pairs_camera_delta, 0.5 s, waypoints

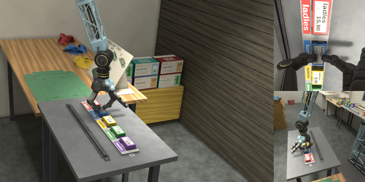R -182 91 1791, -8 91 40, 88 -12 45, 11, tips 0 -18 158, 30 124 157, 0 16 160, -30 125 157. Camera 846, 10 -91 -39

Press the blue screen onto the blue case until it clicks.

position x=-5 y=+21 z=+7 grip=-1 thumb thumb_x=+0 thumb_y=-1 thumb_z=-1 index index_x=+0 index_y=-2 index_z=+2 middle middle_x=+0 middle_y=-2 middle_z=+0 ring ring_x=+0 ring_y=-2 ring_z=+3
